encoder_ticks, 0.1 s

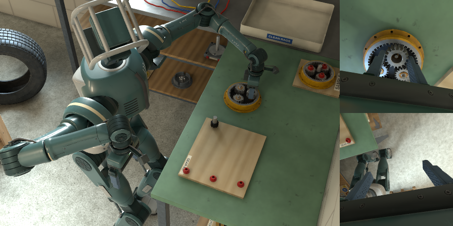R joints 18 118 16 126 -48 99 -140, 259 -326 335, 0 0 -100, 0 -100 0, 110. L joints 89 70 -101 92 -91 78 -146, 452 421 57, 0 1 -100, 20 -98 -1, 48. Torso joints 410. Base. Camera 730 -944 1500, -29 58 -76, 90 43 -2
2247,3386,2229,3486,1506,3175,450,110,3056,2845,900,3099,1009,2935,386,48,410,0,0,2048

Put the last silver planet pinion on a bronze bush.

2235,3394,2236,3483,1508,3169,448,110,3036,2836,893,3084,1007,2913,382,37,410,0,0,2048
